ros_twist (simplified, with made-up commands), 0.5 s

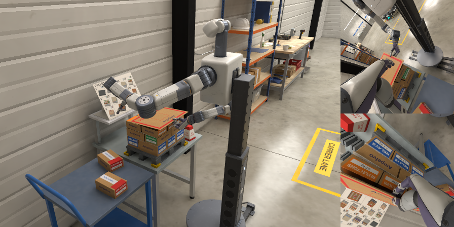R 387 -30 304, 99 -7 11, 12 13 -98, 0, tips 14 37 124, 24 49 125, 8 51 125, -10 43 56, -22 42 51. L 508 324 488, 11 -5 -99, 55 83 2, 96, tips 15 28 114, 21 -121 114, 4 -122 115, -13 -122 112, -28 -118 91. Base. Camera -537 1579 1202, 47 -78 -41, -86 -51 -1

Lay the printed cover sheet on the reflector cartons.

right_twist: {linear: {x: 0.000, y: 0.000, z: -0.034}, angular: {x: 0.05, y: -0.03, z: 0.00}}
right_gripper: {position: 0.000}
right_thumb: {thumb_x: -0.010, thumb_y: -0.053, thumb_z: 0.023}
right_index: {index_x: 0.010, index_y: 0.028, index_z: 0.012}
right_middle: {middle_x: 0.005, middle_y: 0.019, middle_z: 0.008}
right_ring: {ring_x: 0.000, ring_y: 0.000, ring_z: 0.000}
right_little: {little_x: 0.000, little_y: 0.000, little_z: 0.000}
left_twist: {linear: {x: 0.000, y: 0.000, z: 0.000}, angular: {x: 0.00, y: 0.00, z: 0.00}}
left_gripper: {position: 0.096}
left_thumb: {thumb_x: 0.000, thumb_y: 0.000, thumb_z: 0.000}
left_index: {index_x: 0.000, index_y: 0.000, index_z: 0.000}
left_middle: {middle_x: 0.000, middle_y: 0.000, middle_z: 0.000}
left_ring: {ring_x: 0.000, ring_y: 0.000, ring_z: 0.000}
left_little: {little_x: 0.000, little_y: 0.000, little_z: 0.000}
cmd_vel: {linear: {x: 0.000, y: 0.000}, angular: {z: 0.000}}
